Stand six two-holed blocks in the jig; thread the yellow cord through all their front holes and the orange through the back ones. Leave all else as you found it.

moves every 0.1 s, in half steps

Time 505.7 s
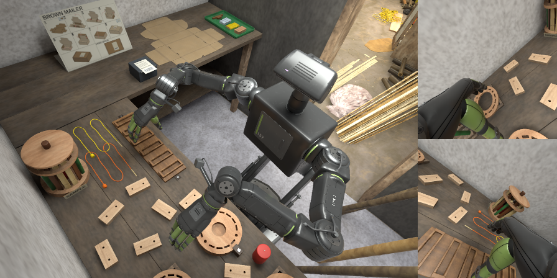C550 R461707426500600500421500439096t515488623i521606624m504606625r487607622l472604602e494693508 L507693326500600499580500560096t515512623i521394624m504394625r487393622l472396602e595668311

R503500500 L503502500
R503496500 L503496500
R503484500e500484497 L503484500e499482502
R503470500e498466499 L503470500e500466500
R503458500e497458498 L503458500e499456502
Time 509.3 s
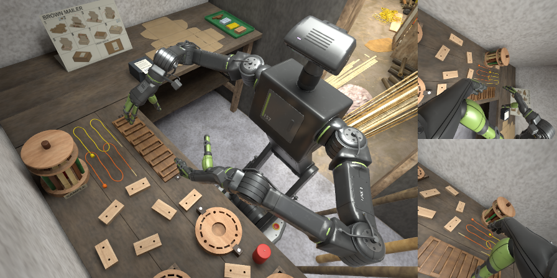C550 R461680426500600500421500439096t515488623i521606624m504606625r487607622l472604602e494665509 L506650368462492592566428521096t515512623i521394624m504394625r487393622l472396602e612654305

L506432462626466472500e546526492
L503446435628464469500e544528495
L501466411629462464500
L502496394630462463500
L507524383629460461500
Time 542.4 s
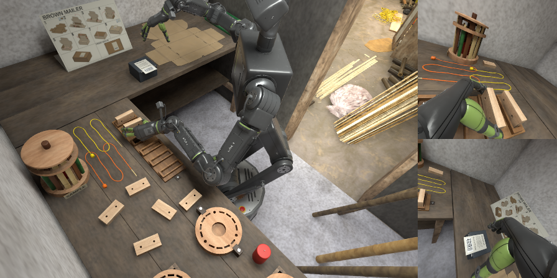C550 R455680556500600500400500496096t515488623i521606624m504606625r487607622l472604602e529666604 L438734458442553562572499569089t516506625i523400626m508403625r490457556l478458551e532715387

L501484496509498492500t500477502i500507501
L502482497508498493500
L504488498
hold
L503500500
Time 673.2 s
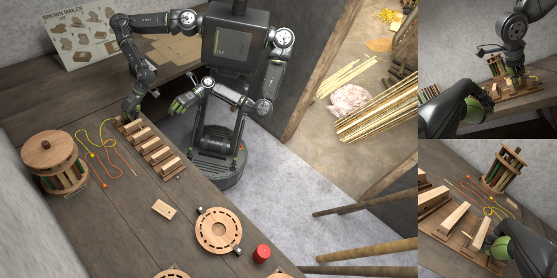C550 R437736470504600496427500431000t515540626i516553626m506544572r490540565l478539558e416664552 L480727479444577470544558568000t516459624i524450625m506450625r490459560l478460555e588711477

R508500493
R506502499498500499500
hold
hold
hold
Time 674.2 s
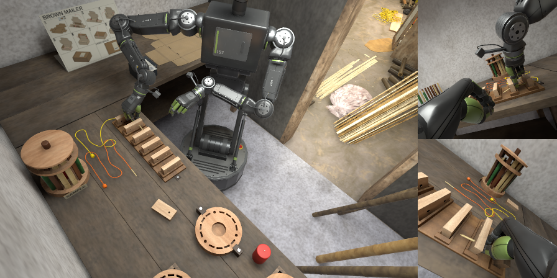C550 R438736469505600494427500431000t515539626i516553626m506544572r490540565l478539558e416665552 L482727478444577470544558568000t516459624i524450625m506450625r490459560l478460555e589711477

R502498501t500493499i499508500m500500502 L528500473
R500496503t500493498i498512500 L530500470
R502484504505500504500i499509499l500500501 L525500474497500500500
R504468501510500507500i500503499 L518500483
R512456491513500512500t500499500 L512502491
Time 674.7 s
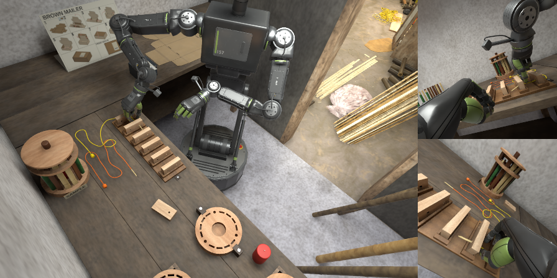C550 R438731469501600499427500431006t515532624i516562625m506544574r490540566l479539560e416664551 L487727471444577470544559568000t516459624i524450625m506450625r490459560l478460555e597709474

R520454483518500516500
R533468470518500516500
R541492458518500516500e519532407
R538518463518500516500e525530409
R528536473517500518500
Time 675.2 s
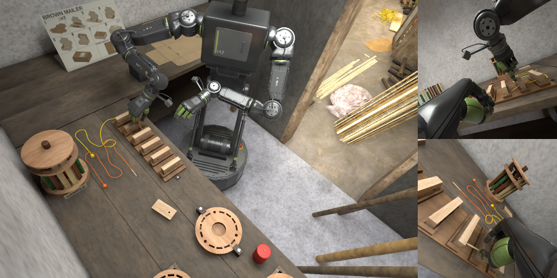C550 R446728461486598515427500431006t515531624i516562625m506544574r490540566l479539560e421671531 L488727471444577470544559568000t516459624i524450625m506450625r490459560l478460555e597708473

R517546488514500515500
R508546496510500510500
R502538501506500505500 L500500503
R502528501
R503516502
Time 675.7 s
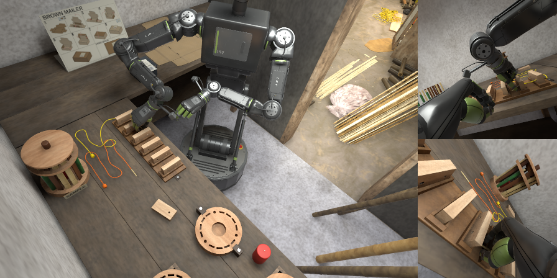C550 R447738460480595522427500431006t515531624i516562625m506544574r490540566l479539560e425678524 L487727471444577470544559568000t516459624i524450625m506450625r490459560l478460555e597709473

hold
hold
hold
Rt500504500i500496500
hold
R502498501t500504500i500496500
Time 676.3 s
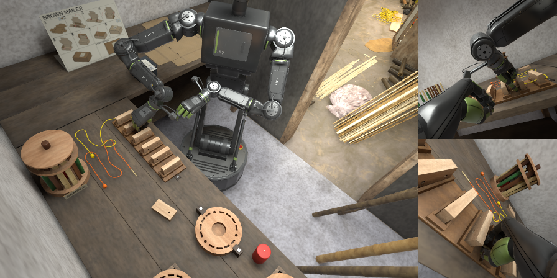C550 R447738460480595522427500431001t515535624i516558625m506544574r490540566l479539560e425678524 L487727471444577470544559568000t516459624i524450625m506450625r490459560l478460555e597708473

Rt500504500i500496500
Rt500504500i500496500
Rt500504500i501495500
Rt500504500i501495500
Rt500501499i500499499l500500499
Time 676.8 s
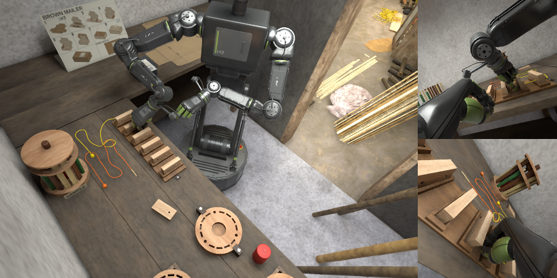C550 R447738460480595522427500431000t515538625i516555626m506544574r490540566l479539560e425678524 L487727471444577470544559568000t516459624i524450625m506450625r490459560l478460555e597708473

Rt500500499i500499499m500500499r500500499
hold
R502502501i500501499m500500498
Ri500502500l500500499
hold
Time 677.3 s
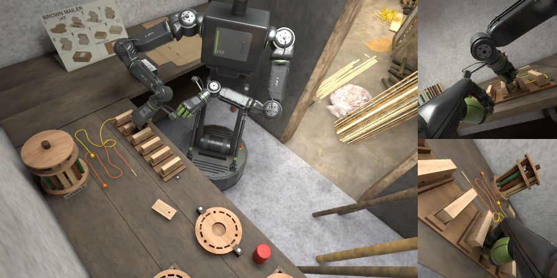C550 R447738460480595522427500431000t515536624i517551626m506544572r490540565l479539558e425678524 L487727471444577470544559568000t516459624i524450625m506450625r490459560l478460555e597708473

R502500501495500496500
R500498503490500493500
R498496503484500488500
R498494503480500483500
R498492503477500480500
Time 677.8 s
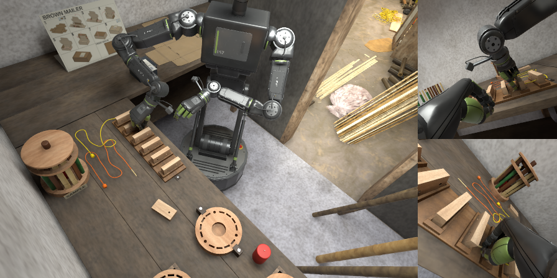C550 R447737460491599510427500431000t515537624i517550625m506544572r490540565l478539558e422676530 L487727471444577470544559568000t516459624i524450625m506450625r490459560l478460555e597708473

R500494503479500482500t500506500i500499500
R500496503485500486500
R500498503490500490500
hold
hold
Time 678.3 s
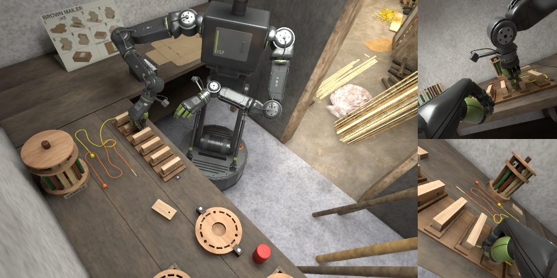C550 R447736460501600499427500431000t515540625i517552626m506544572r490540565l478539558e419673538 L487727471444577470544559568000t516459624i524450625m506450625r490459560l478460555e597708473

hold
hold
R502502501
hold
hold
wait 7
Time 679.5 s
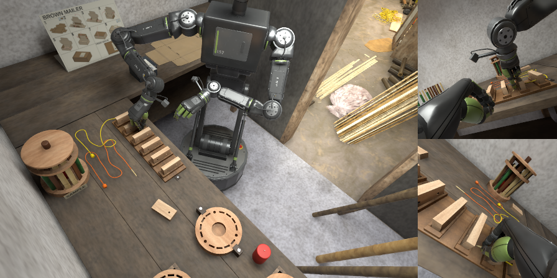C550 R447736460501600500427500431000t515540625i517552626m506544572r490540565l478539558e419673538 L487727471444577470544559568000t516459624i524450625m506450625r490459560l478460555e597708473

hold
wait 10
Rt501500500i500501500m500500501
Rt500496500i499506500r500500501l500500501
Rt501492500i499509500m500500502
Rt500493500
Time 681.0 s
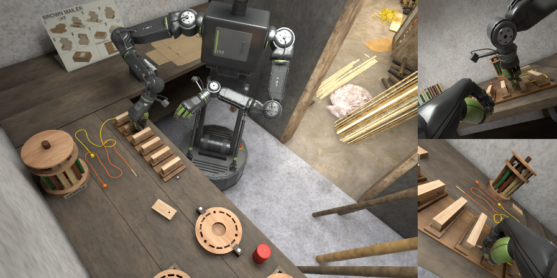C550 R447736460501600500427500431001t515535625i516558626m506544574r490540565l478539559e419673538 L487727471444577470544559568000t516459624i524450625m506450625r490459560l478460555e597708473

Rl501500501
hold
hold
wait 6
R503502500502500504500
R504502501507500508500
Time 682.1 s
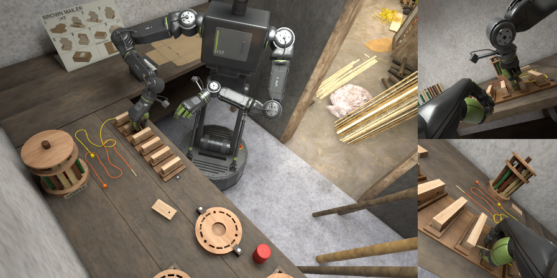C550 R446736460499600501427500431005t515532625i516561626m506544574r491540566l479539560e420673537 L487727471444577470544559568000t516459624i524450625m506450625r490459560l478460555e597708473

R506504499513500512500
R506506499518500516500
R506508499521500518500
R506508499523500520500
R507506498520500520500e519508452
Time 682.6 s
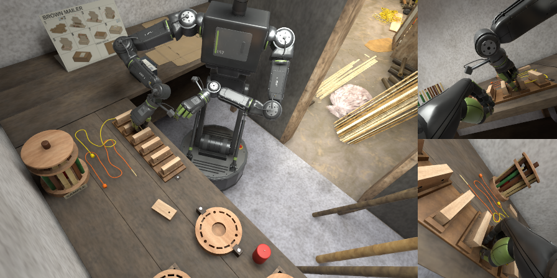C550 R447738460483597518427500431005t515532625i516561626m506544574r491540566l479539560e424678527 L487727471444577470544559568000t516459624i524450625m506450625r490459560l478460555e597708473

R506506499517500518500
R504504501513502512500
R504504501510500507500
R504502501505500504500
R502500501
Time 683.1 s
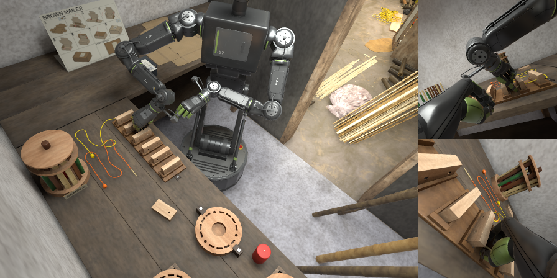C550 R447739460475593527427500432005t515532625i516561626m506544574r491540566l479539560e427679520 L487727471444577470544559568000t516459624i524450625m506450625r490459560l478460555e597709473

hold
hold
Rt500507500i500494500
R502502501
R500502503t500507500i501493500
Rt500506499i501494499
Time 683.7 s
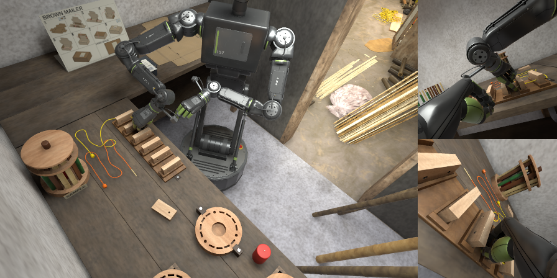C550 R447739460475593527427500432000t515538625i516556627m506544574r491540566l479539560e427679520 L487727471444577470544559568000t516459624i524450625m506450625r490459560l478460555e597709473

Rt500502499i500497499m500500499
Rr500500499l500500499
hold
Rm500500499
Rl500500499
R502500501497500498500
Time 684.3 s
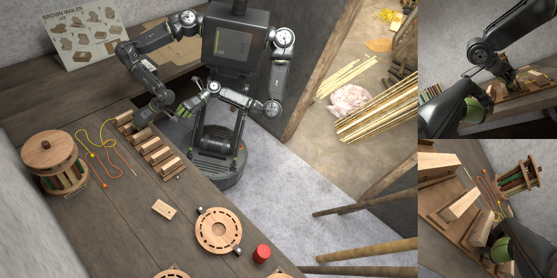C550 R447739460475593527427500432000t515538625i516555626m506544573r491540565l479539558e427679520 L487727471444577470544559568000t516459624i524450625m506450625r490459560l478460555e597709473

R502498501492500494500
R500496503486500489500
R500494503482500484500
R498494503479500482500
R498494503477500480500
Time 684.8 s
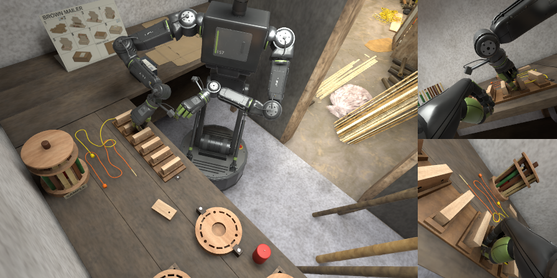C550 R447738460486598514427500432000t515538625i516555626m506544573r491540565l479539558e423677528 L487727471444577470544559568000t516459624i524450625m506450625r490459560l478460555e597709473

R498494503479500482500
R499494504482500484500
R500496503487500488500
R502500501490500493500
R502500501
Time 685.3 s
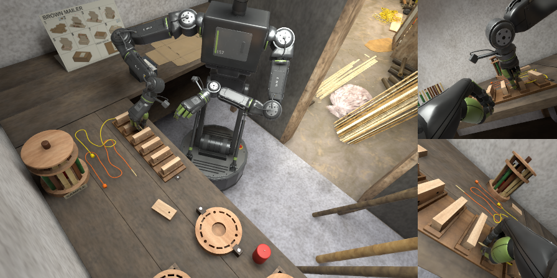C550 R447736460500600500427500432000t515538625i516555626m506544573r491540565l479539558e420674537 L487727471444577470544559568000t516459624i524450625m506450625r490459560l478460555e597708473

hold
hold
R508500496
R513498492
R514498491
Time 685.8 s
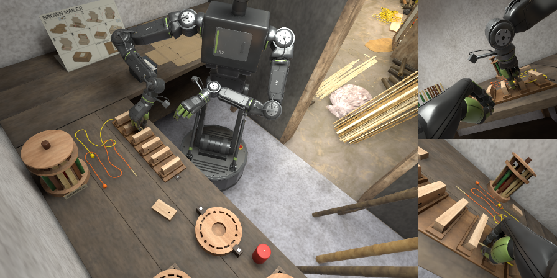C550 R448736459500600499427500432000t515538625i516555626m506544573r491540565l479539558e420674536 L487727471444577470544559568000t516459624i524450625m506450625r490459560l478460555e597708473

R512500491498500499500
R509502492497500498500
R509502494494500495500
R508502496493500492500
R505502496495500494500
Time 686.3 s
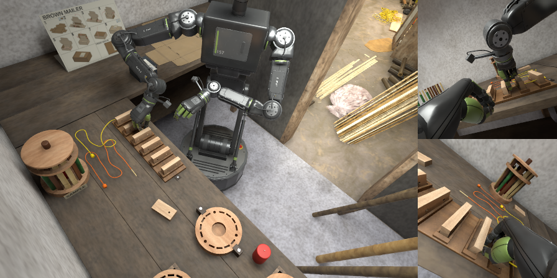C550 R450736456504600496427500432000t515538625i516555626m506544573r491540565l479539558e420675536 L487727471444577470544559568000t516459624i524450625m506450625r490459560l478460555e597708473

R504500498497500498500
hold
hold
hold
Rt500501500i500499500
Rt499500500i500499500
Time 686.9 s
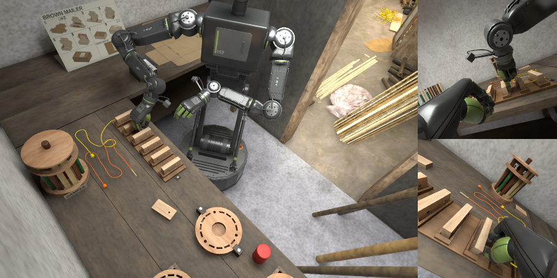C550 R450736456505600494427500432000t515538625i516555626m506544573r491540565l479539558e420675536 L487727471444577470544559568000t516459624i524450625m506450625r490459560l478460555e597708473

R500500503t500498500i500502500
R499500504t500496500i499504500
R494502511503500502500t501493499i499508499
R488504516505500506500t500495500i499506500m500500501r500500501l500500501
R487506518507500508500t500498500
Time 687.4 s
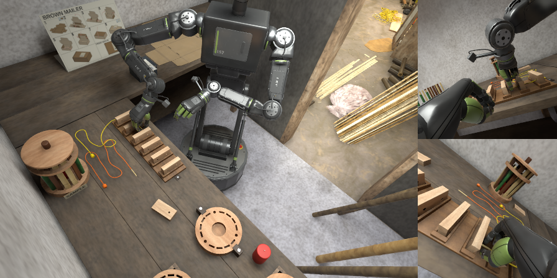C550 R448736458503600497427500432005t515532624i515561626m506544573r491540565l479539558e420674537 L487727471444577470544559568000t516459624i524450625m506450625r490459560l478460555e597708473

R488506516506500505500i500501500m500500501l500500501
R494504511
hold
hold
hold
R501498498t500506500i500495500
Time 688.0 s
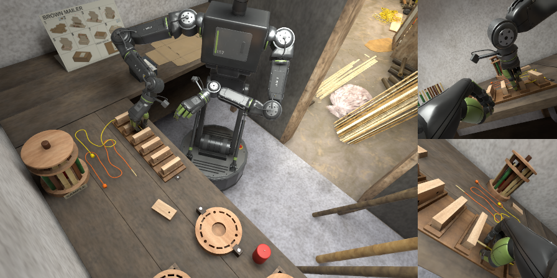C550 R447737460501600499427500432006t515532625i516562626m506544574r491540566l479539559e420674538 L487727471444577470544559568000t516459624i524450625m506450625r490459560l478460555e597708473

R502498497
Rt500506500i500494500
Rt500505500i501494500
Rt500505500i501494500
Rt500502499i500497499
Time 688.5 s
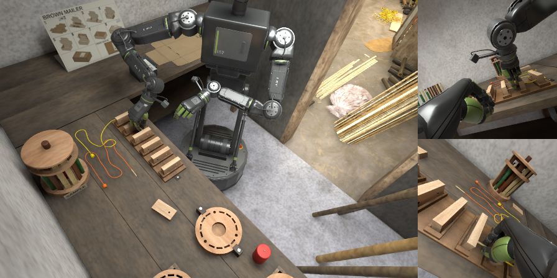C550 R447737459501600499427500432000t515539625i516555627m506544574r491540566l479539559e420674538 L487727471444577470544559568000t516459624i524450625m506450625r490459560l478460555e597708473

R505500496498500499500m500500499
R510498493497500498500t500503499i500498499r499500499l500500499
R514498491495500496500t501506499i501497499
R514500491495500496500
R514500491495500496500e499496494
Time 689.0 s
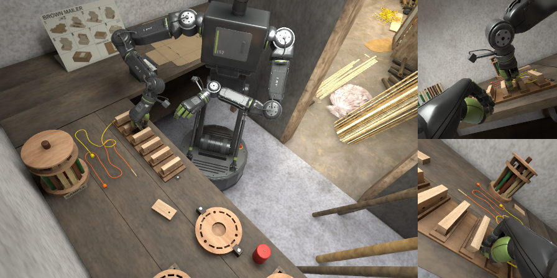C550 R449736457503600497427500432000t515537626i517552626m506544573r490540565l478539558e420675537 L487727471444577470544559568000t516459624i524450625m506450625r490459560l478460555e597708473

R512500491495500496500t500508498i500497499m500500499
R508500496
hold
hold
Rt500507499i500498500
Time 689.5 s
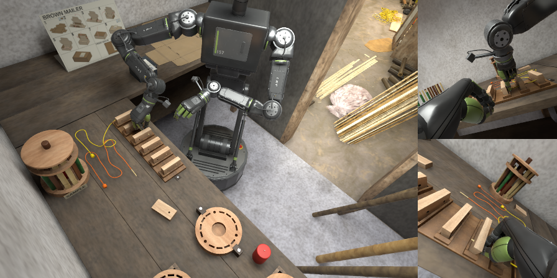C550 R450736456505600495427500432000t514537626i517552626m506544572r490540565l478539558e420674536 L487727471444577470544559568000t516459624i524450625m506450625r490459560l478460555e597709473

R502500501t501502499i500503500m500500501l501500500
Rt501497499i499507500m500500502r500500501l501500501
R500500503t501494499i499509500
R496500509500500503500t500494499i499507499l500500501
R490500517502500504500i500503500
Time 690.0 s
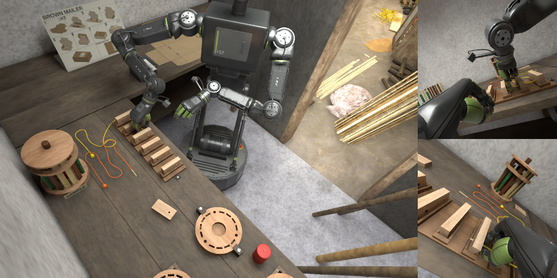C550 R449736457504600495427499432005t515533624i515561625m506544574r490540566l479539559e420674536 L487727471444577470544559568000t516459624i524450625m506450625r490459560l478460555e597709473

R486502522505500504500t500499500
R487504520506500505500
R488504519
R491502516504500505500
R496502509
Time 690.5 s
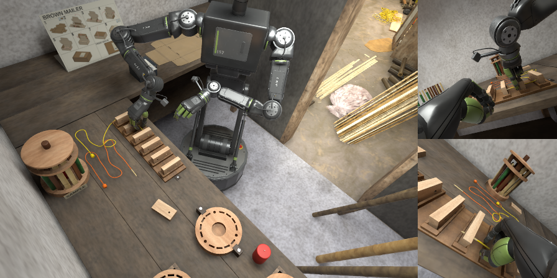C550 R445737462500600499427499432005t515532625i516562626m506544574r490540566l479539559e419672540 L487727471444577470544559568000t516459624i524450625m506450625r490459560l478460555e597709473

hold
hold
R500502500t500506500i501494500
R497502498
Rt500506500i500493500
Rt500506499i500493499
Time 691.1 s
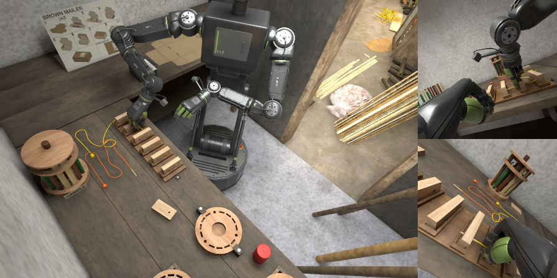C550 R445737461500600499427499432000t515537625i516555626m506544574r490540566l479539559e419672540 L488727471444577470544559568000t516459624i524450625m506450625r490459560l478460555e597708473

Rt500506500i501493499
Rt500506500i501494499
R507502498498500499500t500508499i501494498
R510502493497500498500t500508499
R516502489497500498500t500505498i500496499
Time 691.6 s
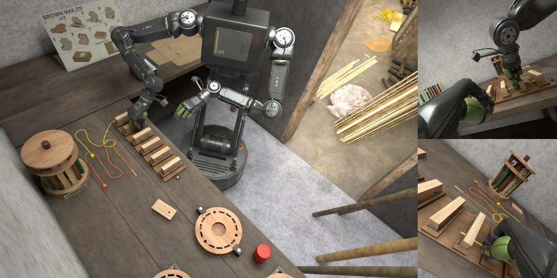C550 R446737460501600498427500432000t515539626i517552626m506544574r490540566l479539559e419673539 L487727471444577470544559568000t516459624i524450625m506450625r490459560l478460555e597708473

R517500488497500498500t500506498i501496499m500499499r500500499l500500499
R517498488495500496500
R517498488495500496500m500500499
R516500489497500498500m500500499
R514500491497500498500
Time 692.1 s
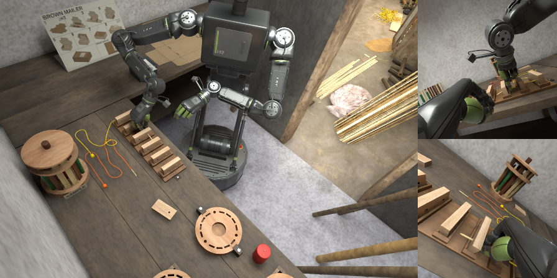C550 R450736456504600495427500432000t515538626i517552626m506543573r490540565l478539559e420675536 L487727471444577470544559568000t516459624i524450625m506450625r490459560l478460555e597709473

R509500494
hold
hold
Ri500496499r500500499 L513502490
R503498500t501503499i499499500r500501500l501500500 L524502478
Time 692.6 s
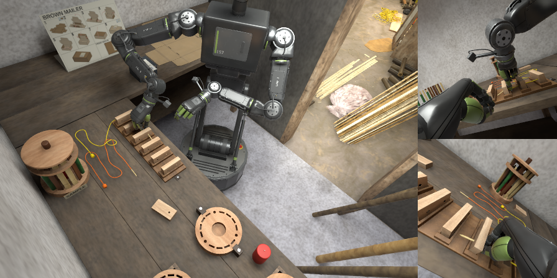C550 R450736456505600494427500432000t514539626i517552626m506543573r490540564l478539558e420675536 L489727469444577469544559568000t516459624i524450625m506450625r490459560l478460555e598708473

Rt501498499i499505500m500500501r500500501l501500501 L530500470
R503498502t502494499i499510500m500500502 L534500465
R502488504503500502500t502493499r500500501 L536500465
R500476503507500508500i499506499 L535502466
R505462496510500510500t500498500i500502500 L529502472
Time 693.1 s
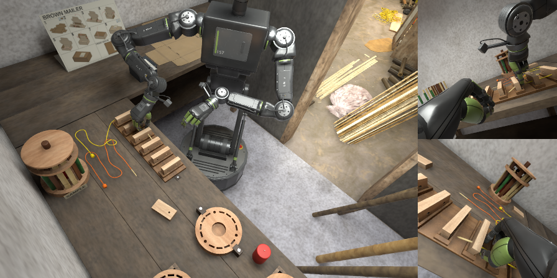C550 R450732456501600498427499432005t515532624i515561625m506543575r490540566l479539559e420674535 L498727460444577470544559568000t516459624i524450625m506450625r490459560l478460555e609705470

R512456491515500514500 L521500478
R522464481516500515500e517494438 L514500488
R533478470516500515500e527502423
R538498463516500515500
R538516466516500515500
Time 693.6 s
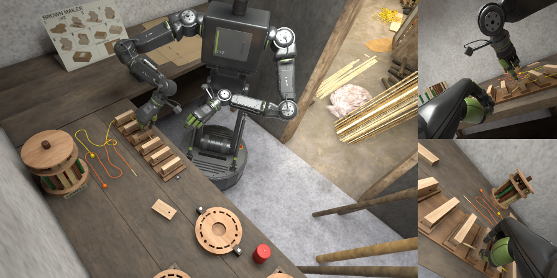C550 R457726449488598512427500432005t515532625i516562626m506543575r490540566l479539559e427675518 L500727458444577470544559568000t516459624i524450625m506450625r490459560l478460555e612703469

R527530478515500514500
R516538489513500512500
R507542498510500510500
R503538500508500509500
R502530501
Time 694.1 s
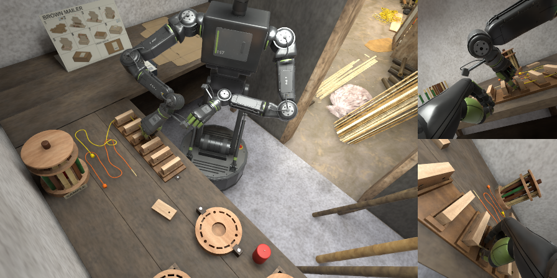C550 R459736447478595523427500432005t515532625i516562626m506543575r490540566l479539559e435681508 L500727458444577470544559568000t516459624i524450625m506450625r490459560l478460555e612703469

R502522501
R502512501
hold
hold
R503502502t500506500i500494500
R502504504
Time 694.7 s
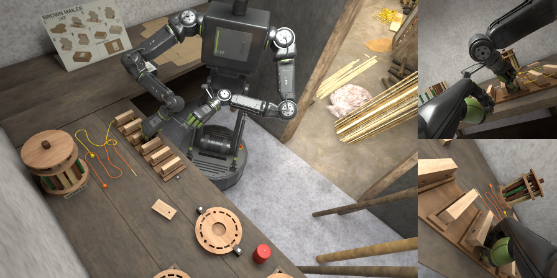C550 R459738447478595523427499432004t515533625i516561626m506543575r490540566l479539559e435682508 L500727458444577470544559568000t516459624i524450625m506450625r490459560l478460555e612703469

Rt500506500i501494500
R502502501t500505500i501493500
Rt500505500
Rt500502499i500497499m500500499
R502500501497500498500r500500499l500500499
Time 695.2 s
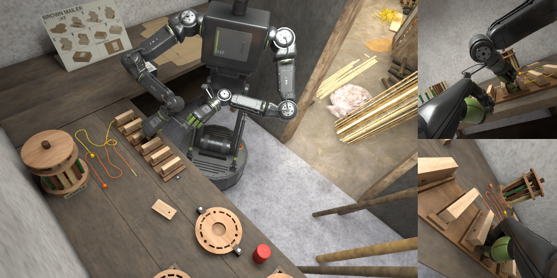C550 R459738447478595523427499432000t515538625i516555626m506543574r490540566l479539559e435682508 L500727458444577470544559568000t516459624i524450625m506450625r490459560l478460555e612703469

R500498503494500495500m500500498
R499496502490500490500
R499494502485500486500
R498494503482500484500
R498494503480500483500
